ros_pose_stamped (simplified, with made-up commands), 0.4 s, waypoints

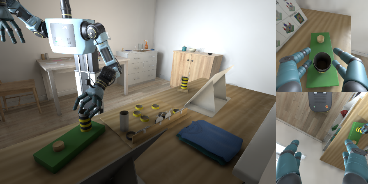R 474 29 425, 0 0 -100, 0 100 0, 112, tips 19 -66 131, 19 66 131, -19 66 131, -19 -66 131. L 492 414 135, 77 -17 -61, -22 -98 0, 56, tips 19 36 131, 19 -36 131, -19 -36 131, -19 36 131. Base. Camera 959 823 478, -88 -28 -39, -32 95 3
right_pose: {position: {x: 0.4742, y: 0.0292, z: 0.4253}, orientation: {x: 0.000, y: -1.000, z: 0.001, w: 0.001}}
right_gripper: {position: 0.1117}
right_thumb: {thumb_x: 0.0186, thumb_y: -0.0658, thumb_z: 0.1312}
right_index: {index_x: 0.0186, index_y: 0.0657, index_z: 0.1312}
right_middle: {middle_x: -0.0186, middle_y: 0.0657, middle_z: 0.1312}
right_ring: {ring_x: -0.0186, ring_y: -0.0657, ring_z: 0.1312}
left_pose: {position: {x: 0.4922, y: 0.4143, z: 0.1346}, orientation: {x: 0.893, y: -0.098, z: 0.436, w: 0.049}}
left_gripper: {position: 0.0556}
left_thumb: {thumb_x: 0.0186, thumb_y: 0.0359, thumb_z: 0.1312}
left_index: {index_x: 0.0186, index_y: -0.0359, index_z: 0.1308}
left_middle: {middle_x: -0.0186, middle_y: -0.0358, middle_z: 0.1309}
left_ring: {ring_x: -0.0186, ring_y: 0.0359, ring_z: 0.1310}
base: {forward: 0.0000, left: 0.0000, turn_left: 0.000}

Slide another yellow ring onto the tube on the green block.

right_pose: {position: {x: 0.4736, y: 0.0293, z: 0.4256}, orientation: {x: 0.000, y: -1.000, z: 0.000, w: 0.000}}
left_pose: {position: {x: 0.3528, y: 0.5040, z: 0.1180}, orientation: {x: 0.899, y: 0.001, z: 0.438, w: 0.001}}
left_gripper: {position: 0.0589}
left_thumb: {thumb_x: 0.0186, thumb_y: 0.0375, thumb_z: 0.1312}
left_index: {index_x: 0.0186, index_y: -0.0376, index_z: 0.1308}
left_middle: {middle_x: -0.0186, middle_y: -0.0376, middle_z: 0.1309}
left_ring: {ring_x: -0.0186, ring_y: 0.0377, ring_z: 0.1310}
